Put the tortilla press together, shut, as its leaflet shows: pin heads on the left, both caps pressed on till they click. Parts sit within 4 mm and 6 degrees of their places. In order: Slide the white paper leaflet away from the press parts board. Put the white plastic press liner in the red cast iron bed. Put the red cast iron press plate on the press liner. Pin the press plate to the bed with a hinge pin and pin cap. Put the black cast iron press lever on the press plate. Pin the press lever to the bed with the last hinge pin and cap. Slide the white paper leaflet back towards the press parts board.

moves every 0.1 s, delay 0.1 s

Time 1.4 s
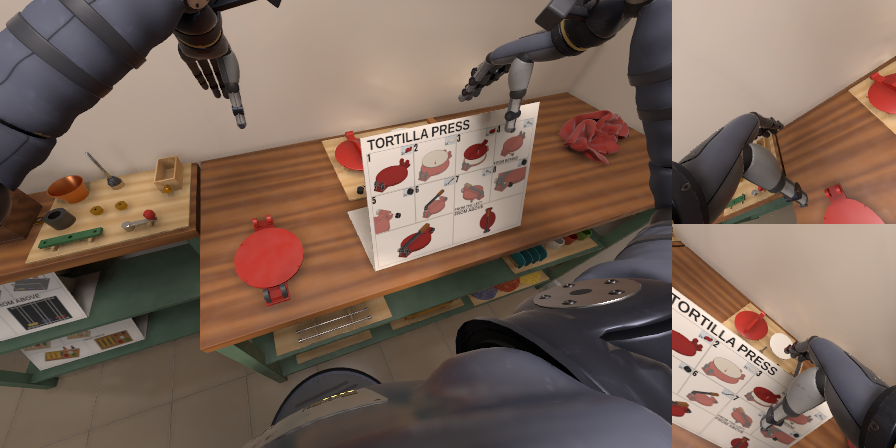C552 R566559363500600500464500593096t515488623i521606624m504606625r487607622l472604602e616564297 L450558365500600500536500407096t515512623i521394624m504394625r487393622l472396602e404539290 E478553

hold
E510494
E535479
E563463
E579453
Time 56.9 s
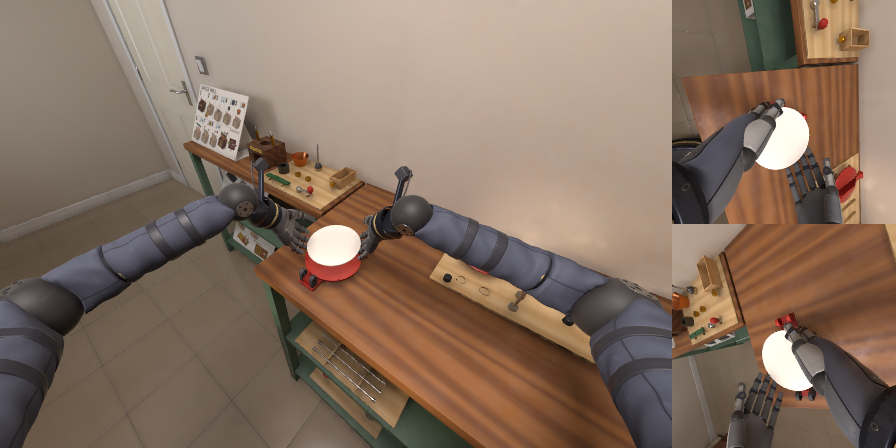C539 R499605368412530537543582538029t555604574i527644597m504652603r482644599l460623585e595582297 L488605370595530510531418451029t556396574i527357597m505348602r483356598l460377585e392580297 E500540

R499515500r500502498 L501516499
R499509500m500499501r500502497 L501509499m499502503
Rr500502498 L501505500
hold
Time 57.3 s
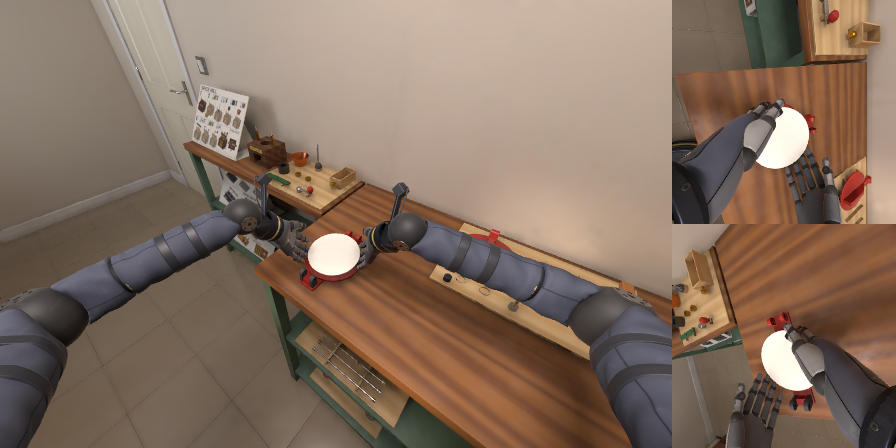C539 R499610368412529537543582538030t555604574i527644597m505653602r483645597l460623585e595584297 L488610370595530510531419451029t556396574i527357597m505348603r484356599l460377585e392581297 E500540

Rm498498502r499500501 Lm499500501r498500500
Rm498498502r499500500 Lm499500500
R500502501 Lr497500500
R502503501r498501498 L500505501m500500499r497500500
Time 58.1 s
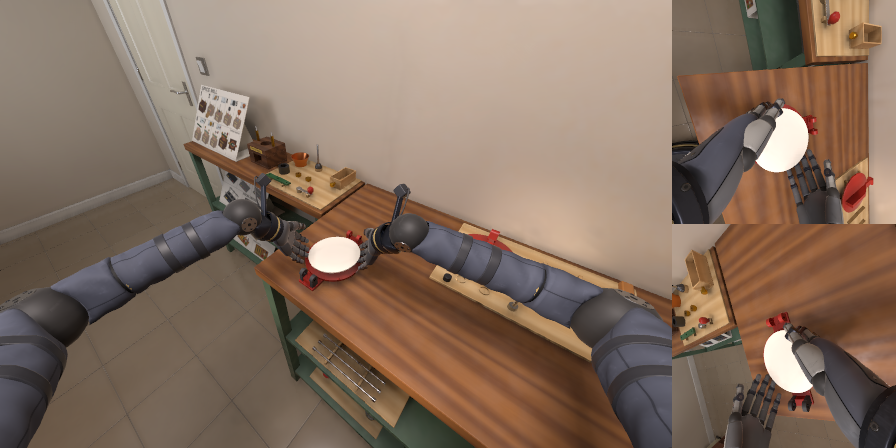C539 R500611368412529537543582539029t555604574i527644597m505651604r483643600l460623585e596584296 L487610370595530510531419450029t556396574i527357597m504347602r484358602l460377585e392581297 E500540

R504504501m498502498r498502497 L497505502r495495494
R504504501m498503497 L498505502r495494493
R504504501m498504496r498503496 Lr495494492
Rr498505495 L497506502
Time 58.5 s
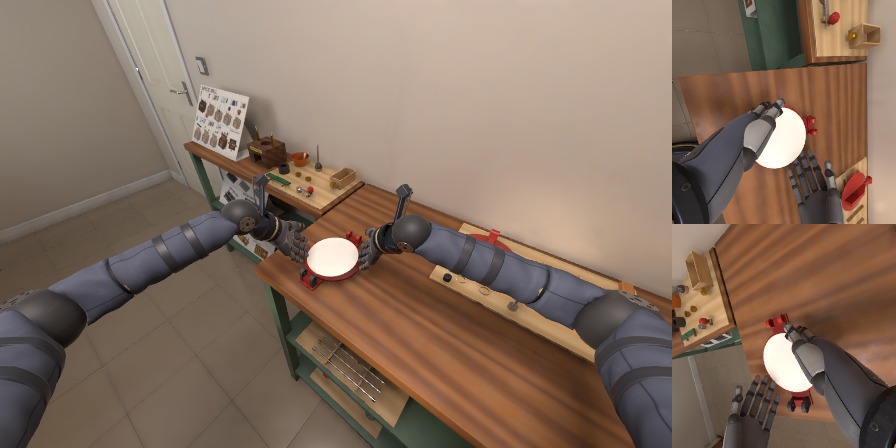C539 R501611368412529537543582539028t555604574i527644597m504650606r483642601l460623585e597584296 L487610370595529510530419450030t556396574i527357597m504347602r483359602l460377585e392582297 E500540

Rm498504495r498504495 Lr495493491
Rm501500499r497506493
Rr496507491 Lr496492490
Lr496491490
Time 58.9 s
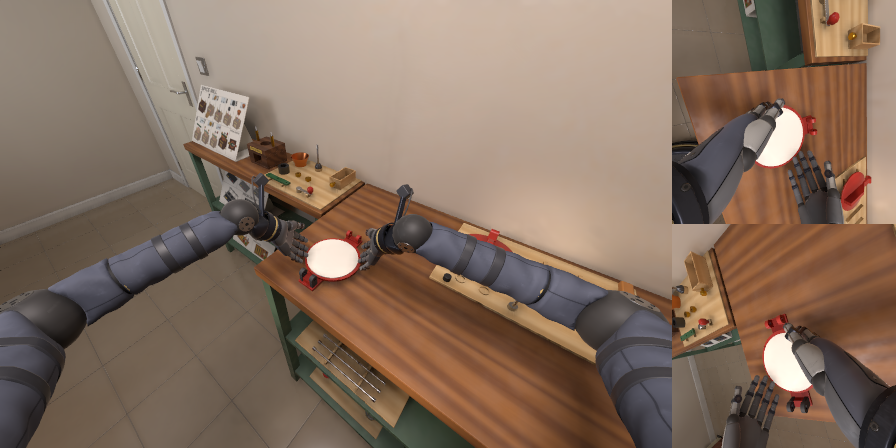C539 R501611368412529537543582539030t555604574i527644597m503654601r484642601l460623585e597584296 L486610370595529510530419450030t556396574i527357597m504347602r482359601l460377585e391582297 E500540

R503503502r496507491 L497506501r496491489
R505504501r496507491 L495506501r496491489
R506499501r500501499 L492504502r496492490e496497498
R506486500r502497504 L492489502r499496494e494491499
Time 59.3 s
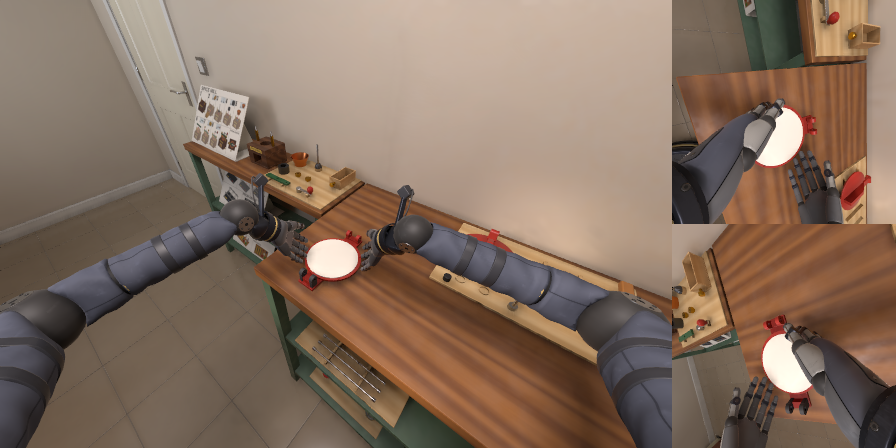C539 R502612368412529537543582538030t555604574i527643597m504653601r480649592l460623585e598583294 L485611370595529510530418451030t556396574i527357597m504347602r480353595l460377585e390581295 E500540

R507475499 L492475501r502499499
R508469498r501497503 L492468500r503502503
R509468499 L491468501r503505506
R508472499 L492472502r501503503
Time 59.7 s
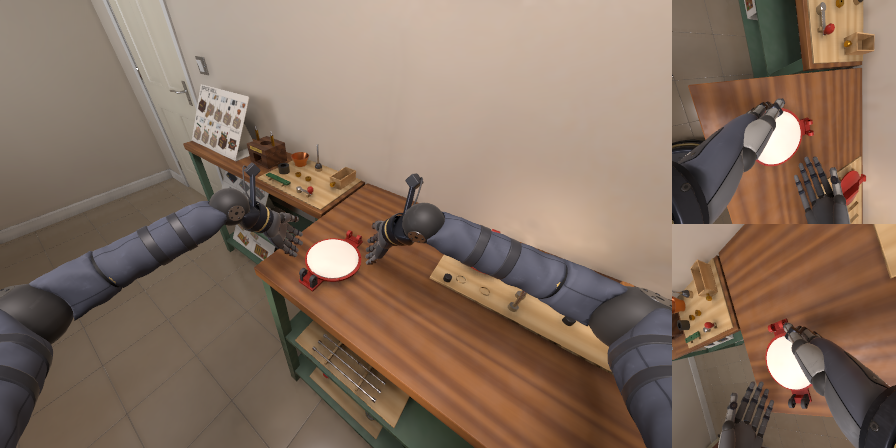C539 R505600368412529537543582538030t555604574i527643597m504653601r482645597l460623585e601578295 L482600371595529510530418451030t556396574i527357597m504347602r481352593l460377585e388576296 E500540

R506478499e505487501 L494478501r501502503
R503488500e503491501 L497488500
R501496500 L499496500
Lr500500499
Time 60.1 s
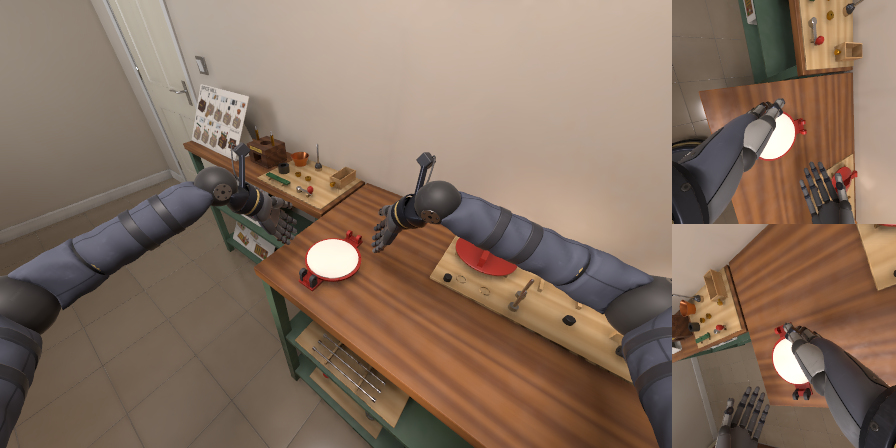C539 R508593367412529537543582538030t555604574i527643597m504653601r482644597l460623585e602574295 L480593371595529510530418451030t556396574i527357597m504347602r482354597l460377585e387573296 E500540

hold
hold
Lr500499498
Lt504502501i499502502m500502502r500499498
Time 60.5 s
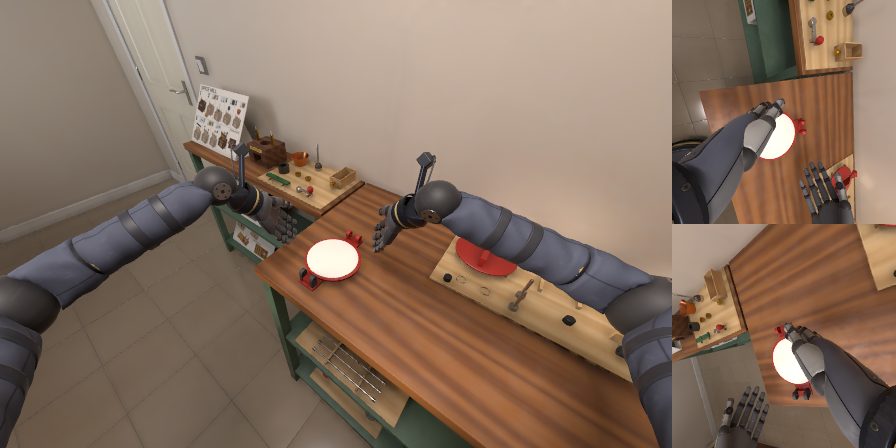C539 R508593367412529537543582538030t555604574i527643597m504653601r482644597l460623585e602574295 L480593371595529510530418451030t556396574i527357597m504347602r483357600l460377585e387573296 E500540

Lt519521513i495510511m500521516r500511509l500502503
Lt520551532i492522519m500574521r502554520l502522515
Lt496579545i490530522m501602487r506592496l512565513
Lt453592539i493523515m502583457r507588456l518580482
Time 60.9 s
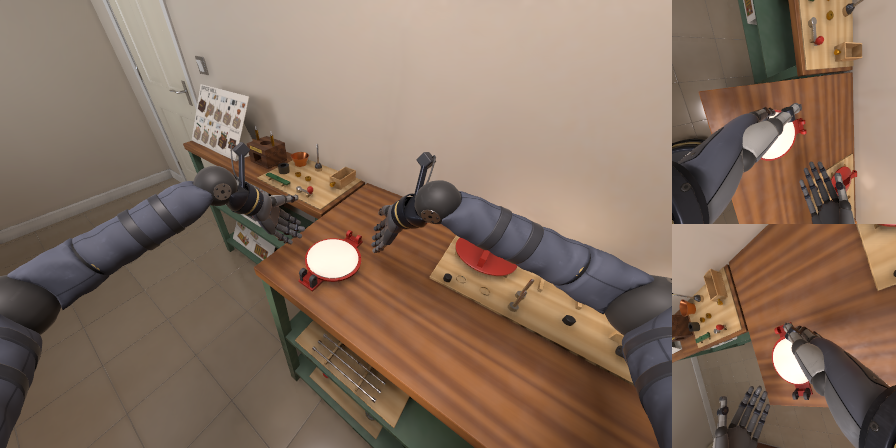C539 R508593367412529537543582538030t555604574i527643597m504653601r482644597l460623585e602574295 L480593371595529510530418451028t576440603i519377615m504418622r486412622l465403602e387573296 E500540

Lt441571520i496518509m502539456r504548449l514558459
Lt456541503m501508479r501512468l510522465
Lt481517497m501502493l504502486
Lt493506498m500500495r500500494l502500495
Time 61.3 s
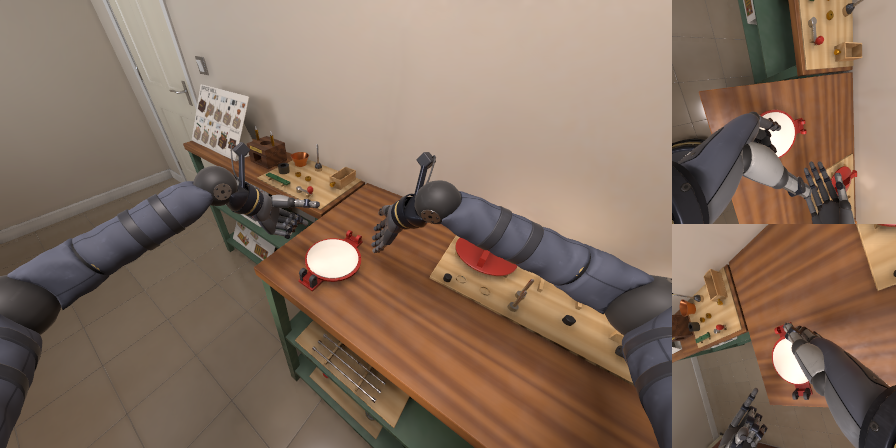C539 R508593367412529537543582538030t555604574i527643597m504653601r482644597l460623585e602574295 L480593371595529510530418451070t518510624i515394624m506457578r490461571l478462564e387573296 E500540

Rt505497501i500498502m501500501 Ll501499496
Rt520478513i499489511m501493508r501489510l501497503
Rt521449532i498479519m502480517r503445523l503478516
Rt497422545i498471522m502464521r507406500l512436513
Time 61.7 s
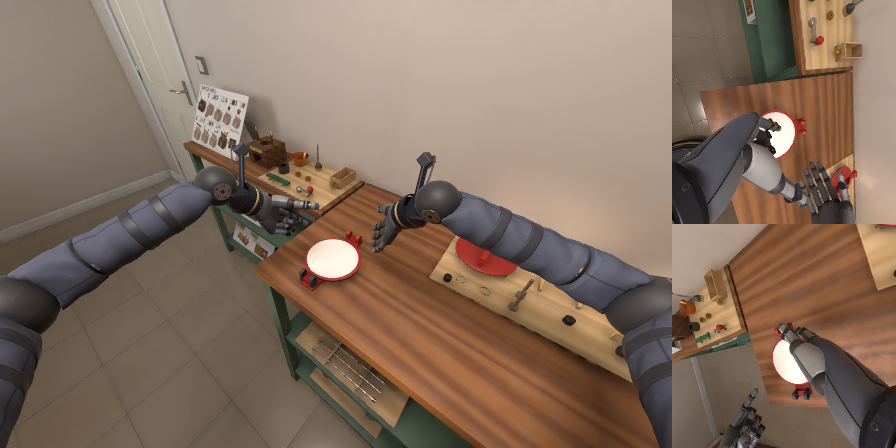C539 R508593367412529537543582538035t567593581i526638603m505650606r482638603l460621587e602574295 L480593371595529510530418451072t515512623i515394624m506456574r490460566l479461560e387573296 E500540

Rt452409539m501464516r507411460l518421482
Rt444433522i499483509l514441459
Rt455461504i499490504m500487502
Rt480482496m500494500r501499492l504499483
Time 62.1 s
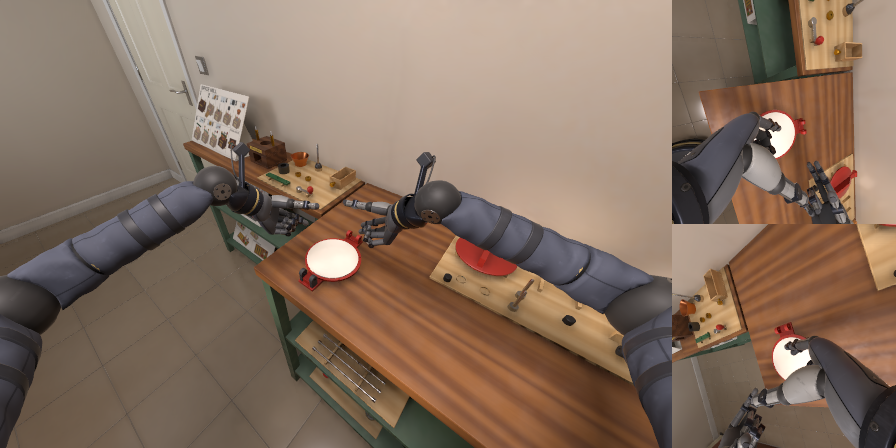C539 R508593367412529537543582538096t529500626i524610623m506611625r490540573l477539569e602574295 L480593371595529510530418451072t515512623i515394624m506456574r490460566l479461560e387573296 E500540

Rt491496499i500496502m500496500r500500495l501500495 Lt500498501i500501500
R508501501503496497500t496508500i500487502m500490500 L495501504503504503500t500487501i500509501
R520503503506489493500t498515501i500484501m500488500 L488503510507510508500t500484501i500511501
R532504505509482490500m500488500 L482504516510515512500t500487501i500516501
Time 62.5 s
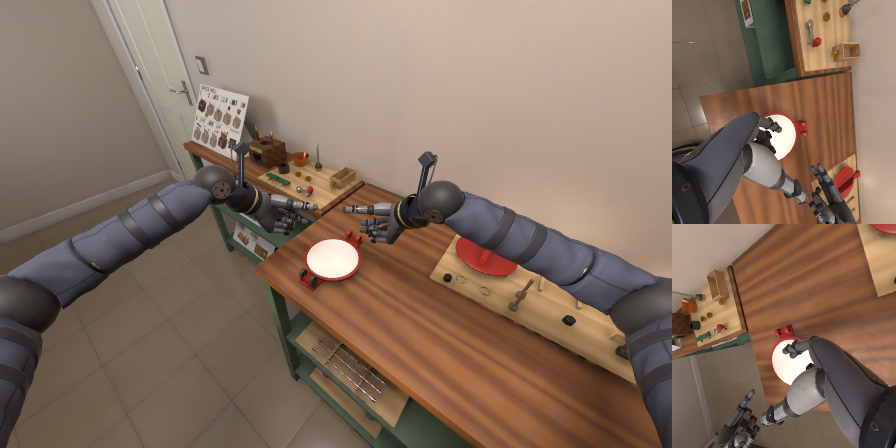C539 R512593368411532531544578545083t515499625i524595626m506599625r490540567l479539559e605574293 L477594373594534505531423445059t515504624i515403625m506456574r490460566l479461560e388573296 E500540

R540505507512478488500t500510500i500490500m500488500 L478506519512519515500i500514500
R543506507514476487500t500511500i500488500m500488500 L476507521513521517500i500514501
R543507507514475486500t500513500i500487500m500488500 L475506521514521518500t500500498i500513500
R543506506514475485500t500510500i500489500m500488500 L474506520515521518500t500494499i500512500
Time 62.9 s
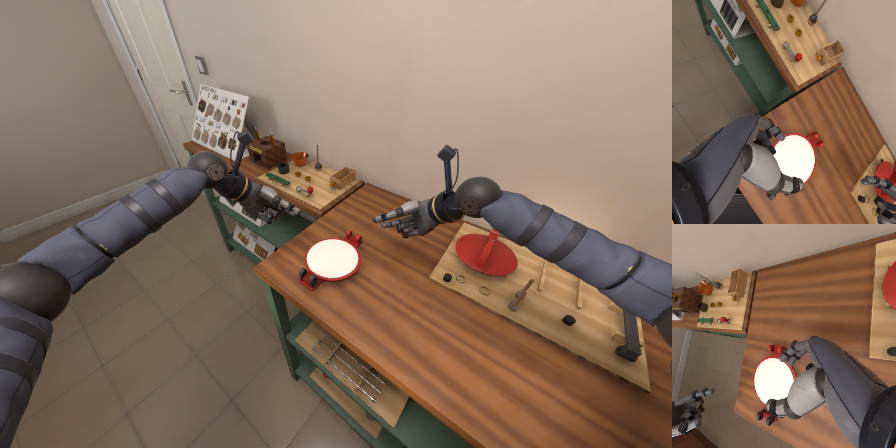C539 R527596369411544510538561570059t515511625i524582626m506586625r490540567l479539559e612572286 L467597380584553488528440425044t515496625i515418626m506456574r490460566l479461560e390570299 E500540

R543506506514475485500t500509500i500495500m500488500 L474507520515522517500t500491500i500512500
R542506506514475485500t500507500i500495500m500489500e507495493 L475507520514522517500t500490500i500505500e511490509
R542506506514475485500t500503500i500495500m500495500e505494495 L476507520515521518500t500490500i500505500
R542506505515475485500i500498500m500499500 L476507520515521518500t500490500i500504500
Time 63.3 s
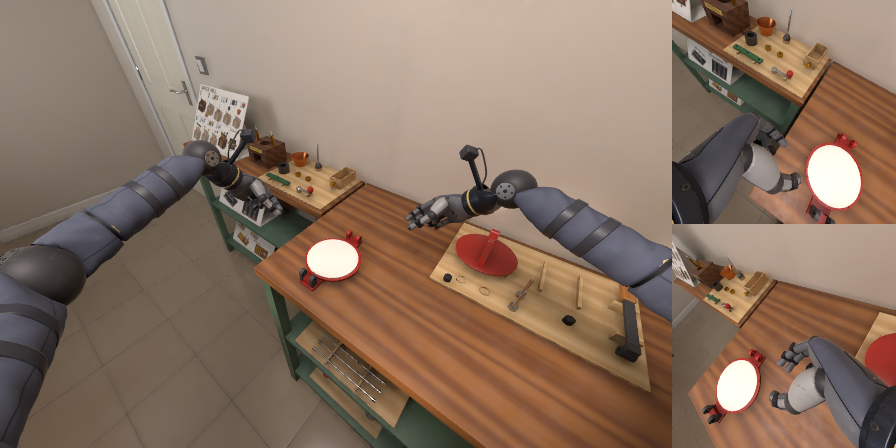C539 R547600371423563489518537591036t515522625i524574625m506572625r490540567l479539559e616570282 L455601389561576478512464407029t515487625i515430626m506456574r490460566l479461560e395567303 E500540

R542506505515475486500t501507498i500496499m500497499r500501498 L476508519515522518500t500490500
R541506505514475485500t500502500i500499500m500499500r500501499 L476507519515522518500t500499500
R541506505514475485500t500506499i500497500m500497500r500500499 L475507518515521517500t500494498i501508498m500500499r500500499l500500499
R540506504514475485500t500498500i500501500m501500500 L476508517514521517500t500496500i500501500m500500501r500499500
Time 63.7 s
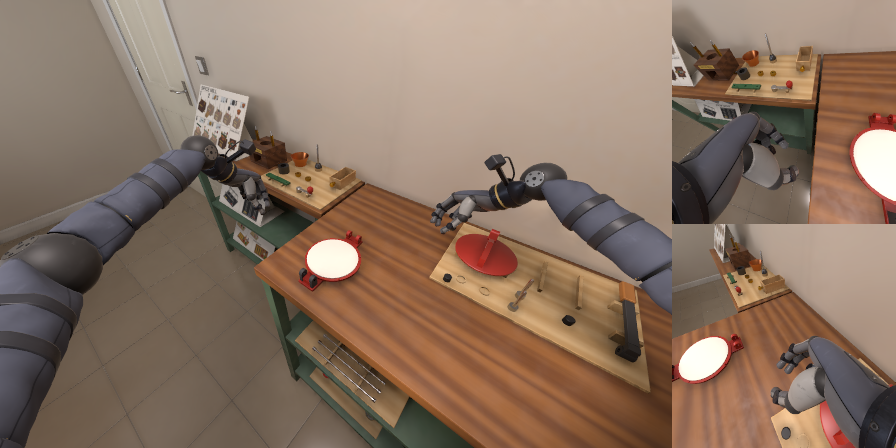C539 R569604373449583480483514598030t515525624i524570625m506570625r490540566l479539559e616569282 L442605399527595484482488402018t515478625i516434625m506456574r490460566l479461560e401564307 E500540

R540507503514475485500t500498500 L477508517513520517500t500493499i500506499m500501500r500500499
R541507503514475485500i500501500m500501500 L481507515512518515500t501488498i501510497m500500497r500499498l500500498
R542507503514475485500 L484506511510515512500t499499500i499498500m500499500r500500501l500500501
R540506503514475486500 L489504507507510508500m500499501r500500501l500500501
